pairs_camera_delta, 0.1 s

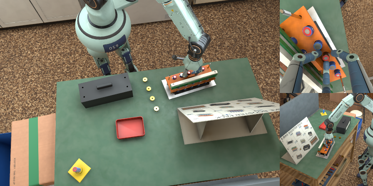R 259 -111 1142, 3 39 92, 67 -69 27, 29, tips 0 -23 147, 20 11 146, -20 11 146. Base. Camera 1097, -3 -39 -92

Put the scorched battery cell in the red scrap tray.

rotation rx=-0.1 ry=+0.1 rz=+0.0 grip=-1 thumb thumb_x=+0 thumb_y=+2 thumb_z=+0 index index_x=-2 index_y=-1 index_z=+0 middle middle_x=+2 middle_y=-1 middle_z=+0 | base forward=+0 left=+0 turn_left=+0.0
